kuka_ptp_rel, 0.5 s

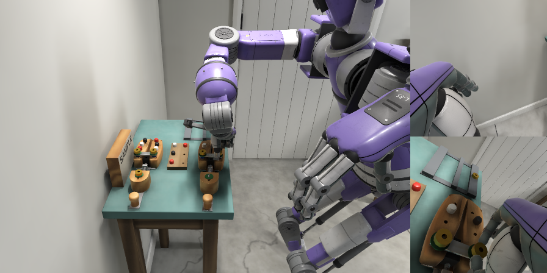R joints 123 5 -112 97 -80 104 17, 398 -29 52, 0 0 -100, -28 -96 0, 9, tips 19 29 107, 18 63 108, 7 45 63, -10 43 56. L joints 130 120 -55 129 101 -92 21, 269 441 332, -1 0 -100, -98 -18 0, 96, tips 15 12 123, 21 -106 124, 4 -106 125, -13 -107 122. Torso joints 372. Base. Camera 438 709 573, 1 -85 -52, -100 -1 0

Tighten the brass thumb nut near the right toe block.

R: PTP_REL {A1 7.16, A2 2.19, A3 -7.66, A4 22.19, A5 -26.43, A6 -8.12, A7 -31.11}
R: GRIP(12.9)
R: SET_thumb({thumb_x -0.7, thumb_y -2.0, thumb_z -0.3})
R: SET_index({index_x -1.0, index_y 2.7, index_z 0.0})
R: SET_middle({middle_x 0.0, middle_y -0.5, middle_z 5.3})
R: SET_ring({ring_x 0.0, ring_y -2.1, ring_z 6.0})
L: PTP_REL {A1 -0.04, A2 0.03, A3 -0.21, A4 0.12, A5 -0.12, A6 0.15, A7 0.05}
SET_torso({t1 1.0})
